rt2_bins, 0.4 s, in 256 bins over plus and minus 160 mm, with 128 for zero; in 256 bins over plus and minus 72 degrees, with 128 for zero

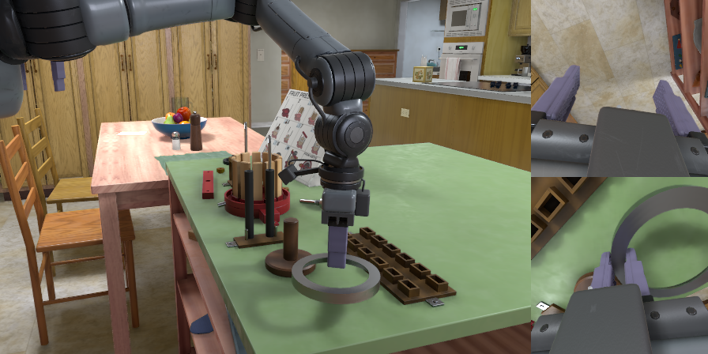R 90 -674 52, 0 0 -100, -100 1 0, 17. L 386 63 298, 0 0 -100, 0 -100 0, 94. Base. Camera -613 -698 380, 94 19 -27, 20 -98 0

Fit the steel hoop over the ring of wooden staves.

0 172 151 182 128 128 128 254 128 128 128 128 128 128 0 128 128 128
